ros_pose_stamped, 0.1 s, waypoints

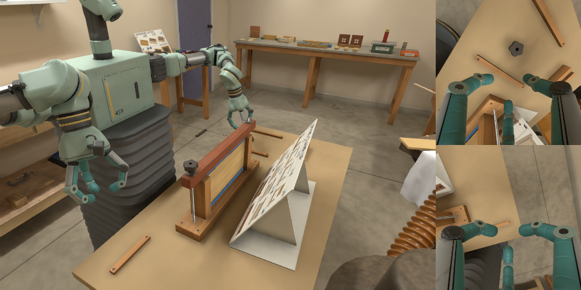R 394 -359 268, 29 -11 -95, -69 -72 -12, 40, tips 0 -28 132, 24 13 133, -24 14 133. L 384 388 118, 25 12 -96, 31 93 20, 59, tips 0 37 147, 32 -19 147, -32 -19 147. Base. Camera 837 -619 651, -44 75 -50, 86 50 0
right_pose: {position: {x: 0.3936, y: -0.3590, z: 0.2680}, orientation: {x: -0.914, y: 0.376, z: -0.156, w: 0.004}}
right_gripper: {position: 0.0397}
right_thumb: {thumb_x: 0.0000, thumb_y: -0.0279, thumb_z: 0.1323}
right_index: {index_x: 0.0242, index_y: 0.0135, index_z: 0.1330}
right_middle: {middle_x: -0.0243, middle_y: 0.0137, middle_z: 0.1331}
left_pose: {position: {x: 0.3844, y: 0.3881, z: 0.1175}, orientation: {x: 0.166, y: 0.976, z: 0.081, w: 0.112}}
left_gripper: {position: 0.0586}
left_thumb: {thumb_x: 0.0000, thumb_y: 0.0373, thumb_z: 0.1471}
left_index: {index_x: 0.0321, index_y: -0.0187, index_z: 0.1467}
left_middle: {middle_x: -0.0324, middle_y: -0.0188, middle_z: 0.1472}
base: {forward: 0.0000, left: 0.0000, turn_left: 0.000}

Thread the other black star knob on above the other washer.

right_pose: {position: {x: 0.3939, y: -0.3591, z: 0.2679}, orientation: {x: -0.914, y: 0.376, z: -0.156, w: 0.003}}
right_gripper: {position: 0.0406}
right_thumb: {thumb_x: 0.0000, thumb_y: -0.0284, thumb_z: 0.1322}
right_index: {index_x: 0.0243, index_y: 0.0136, index_z: 0.1329}
right_middle: {middle_x: -0.0249, middle_y: 0.0140, middle_z: 0.1329}
left_pose: {position: {x: 0.3889, y: 0.4438, z: 0.0939}, orientation: {x: 0.089, y: 0.995, z: 0.034, w: 0.041}}
left_gripper: {position: 0.0578}
left_thumb: {thumb_x: 0.0000, thumb_y: 0.0379, thumb_z: 0.1470}
left_middle: {middle_x: -0.0325, middle_y: -0.0189, middle_z: 0.1471}
base: {forward: 0.0000, left: -0.0002, turn_left: 0.000}
